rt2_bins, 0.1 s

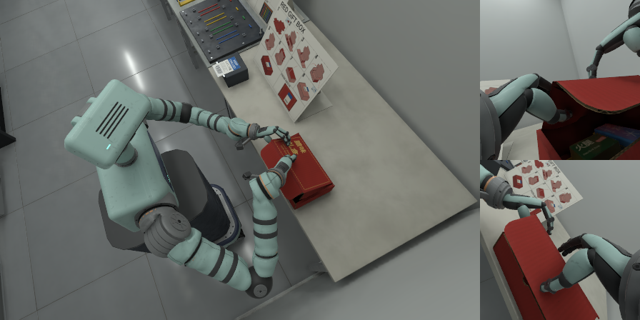R 474 -173 999, 19 11 -98, 87 43 22, 67, tips 12 -1 105, 18 78 106, 4 79 106. L 527 -85 977, 42 -82 -39, -64 3 -77, 16, tips 11 -21 105, 17 -49 106, 3 -50 105. Base. Camera 281 -439 1859, 7 39 -92, 90 -42 -11

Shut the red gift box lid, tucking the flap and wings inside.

0 133 132 122 129 124 126 53 129 131 129 128 128 128 128 127 128 128 128 128 128 128 128 215 128 128 128 128 128 128 128 128 128 128 128 128
